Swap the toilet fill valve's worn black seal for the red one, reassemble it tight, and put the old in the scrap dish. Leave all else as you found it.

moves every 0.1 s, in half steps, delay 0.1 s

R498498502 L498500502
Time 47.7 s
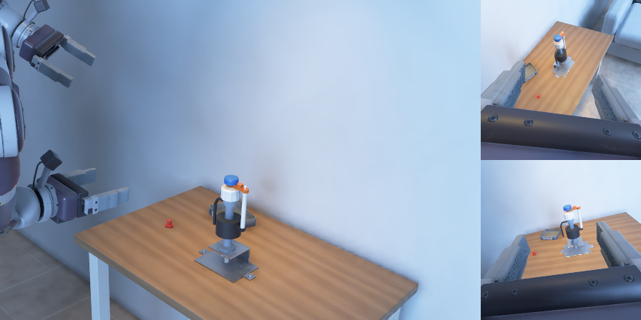C522 R446620501565508575575505434094e426561418 L416580568586550492474529408094e339490556

B502497498
B507491493
B515482487
B522472480
B528464475
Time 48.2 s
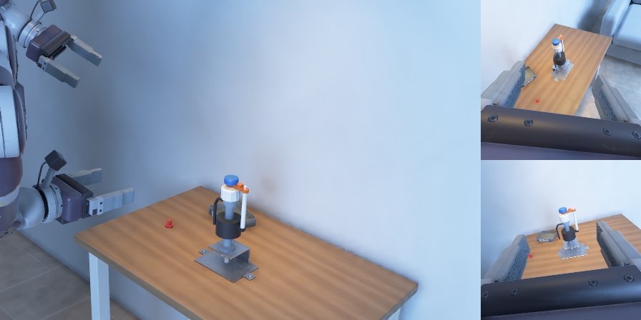C522 R453619498568507573573505432094e432561416 L426579566586549489471530409094e350490557

B534457470
R506502499 L506500499 B537452466
B539449464
B540447462
B540448462
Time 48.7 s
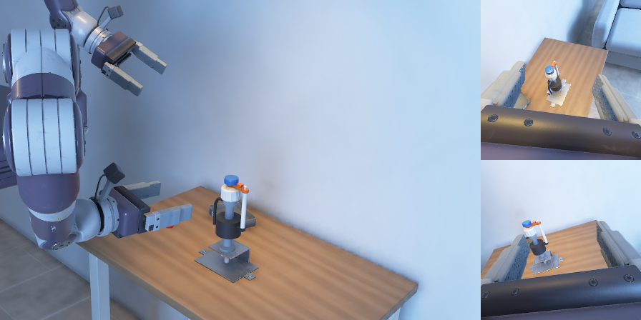C522 R489620483577508563563505422094e453561406 L472580554584550477458529414094e389490556

B538450464
B536454467
B532459471
B526467477
B520474482
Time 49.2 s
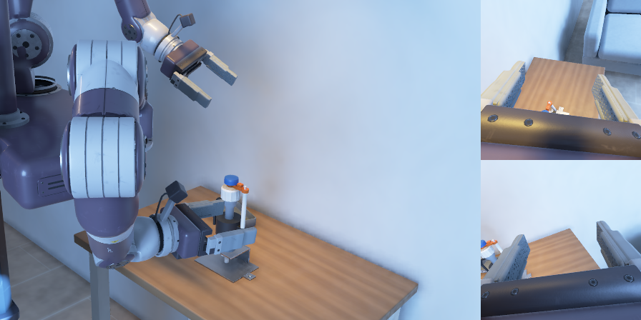C522 R513620469583508555554505416094e470561395 L503580542581550468450529419094e424490551

B513484488
B506493494
hold
hold
hold
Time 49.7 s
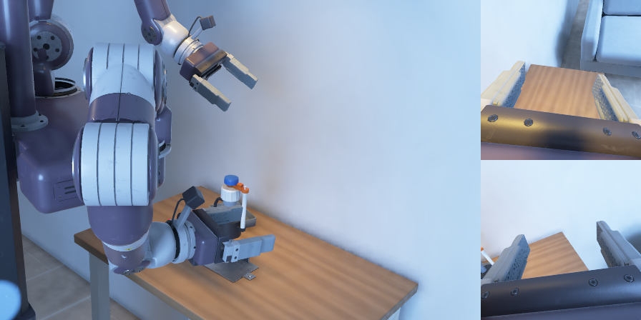C522 R517619466585507553553505415094e473561392 L508579539580549466448529420094e431490550

hold
hold
hold
hold
hold
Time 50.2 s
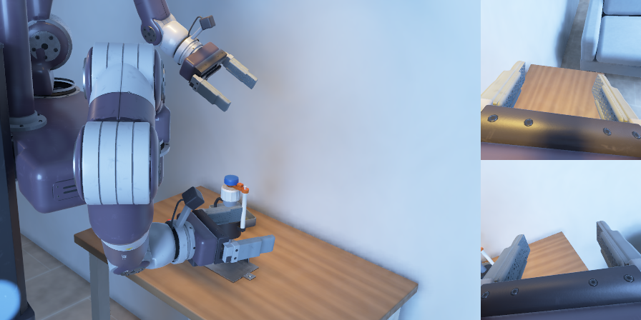C522 R517620465585508553553505415094e473561392 L509580539580550466448529420094e431490550

E501500
E512502
E535506
E566511
E598515
